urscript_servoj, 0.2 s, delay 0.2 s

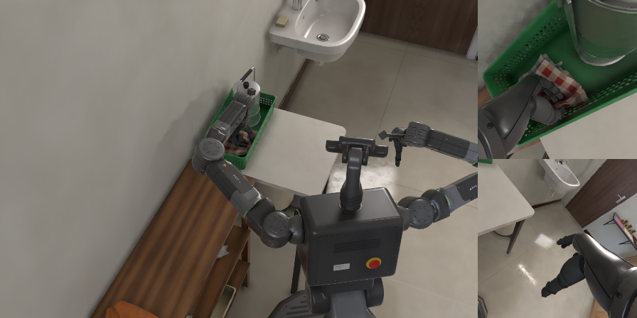R joints 143 76 -97 141 85 -93 74, 386 -275 151, 0 0 -100, 98 -19 0, 96, tips 15 -12 123, 24 106 124, 7 106 126, -10 40 66, -21 39 60. L joints 119 36 -109 73 101 -85 97, 609 224 38, -25 -48 -84, -39 -74 54, 17, tips 15 -32 124, 23 -64 126, 6 -64 126, -10 -41 66, -21 -39 59. Torso joints 145. Base. Camera -883 466 1656, 65 -9 -75, -14 -99 -1
servoj([2.5017, 1.3220, -1.7003, 2.4591, 1.4801, -1.6174, 1.2876]) # right
rq_move(0) # right
set_thumb([0.015, -0.012, 0.123]) # right
set_index([0.024, 0.106, 0.124]) # right
set_middle([0.007, 0.106, 0.126]) # right
set_ring([-0.010, 0.040, 0.066]) # right
set_little([-0.021, 0.039, 0.060]) # right
servoj([2.0783, 0.6313, -1.9052, 1.2790, 1.7630, -1.4847, 1.6950]) # left
rq_move(209) # left
set_thumb([0.015, -0.032, 0.124]) # left
set_index([0.023, -0.064, 0.126]) # left
set_middle([0.006, -0.064, 0.126]) # left
set_ring([-0.010, -0.041, 0.066]) # left
set_little([-0.021, -0.039, 0.059]) # left
set_torso([0.145])
set_base([0.000, 0.000, 0.0000])

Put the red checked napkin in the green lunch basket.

set_index([0.024, 0.106, 0.125]) # right
set_middle([0.006, 0.106, 0.126]) # right
set_ring([-0.010, 0.040, 0.065]) # right
servoj([2.0784, 0.6303, -1.9059, 1.2823, 1.7625, -1.4841, 1.6982]) # left
rq_move(250) # left
set_thumb([0.015, -0.039, 0.125]) # left
set_index([0.024, -0.054, 0.126]) # left
set_middle([0.006, -0.055, 0.126]) # left
set_base([0.000, 0.000, -0.0006])
